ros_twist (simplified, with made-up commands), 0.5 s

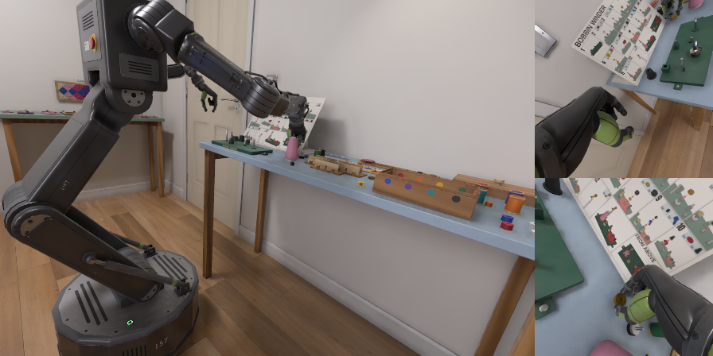R 588 -283 826, 0 0 -100, 87 49 0, 11, tips 15 28 124, 15 64 125, 7 44 66, -10 40 59, -21 40 53. L 525 261 955, 1 0 -100, -77 64 0, 13, tips 15 -27 124, 15 -67 125, 6 -44 74, -10 -41 66, -21 -40 60. Base. Camera -280 -934 1005, 72 64 -28, 68 -72 9

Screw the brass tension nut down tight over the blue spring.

right_twist: {linear: {x: -0.084, y: 0.175, z: 0.088}, angular: {x: 0.00, y: -0.01, z: 0.48}}
right_gripper: {position: 0.000}
right_thumb: {thumb_x: 0.000, thumb_y: 0.000, thumb_z: 0.000}
right_index: {index_x: 0.000, index_y: 0.000, index_z: 0.000}
right_middle: {middle_x: 0.000, middle_y: 0.002, middle_z: -0.003}
right_ring: {ring_x: -0.002, ring_y: 0.002, ring_z: -0.001}
right_little: {little_x: 0.000, little_y: 0.001, little_z: -0.002}
left_twist: {linear: {x: 0.000, y: 0.000, z: 0.000}, angular: {x: 0.00, y: 0.00, z: 0.00}}
left_gripper: {position: 0.012}
left_thumb: {thumb_x: 0.000, thumb_y: 0.000, thumb_z: 0.000}
left_index: {index_x: 0.000, index_y: 0.000, index_z: 0.000}
left_middle: {middle_x: 0.000, middle_y: 0.000, middle_z: 0.000}
left_ring: {ring_x: 0.000, ring_y: 0.000, ring_z: 0.000}
left_little: {little_x: 0.000, little_y: 0.000, little_z: 0.000}
cmd_vel: {linear: {x: 0.000, y: 0.000}, angular: {z: 0.000}}
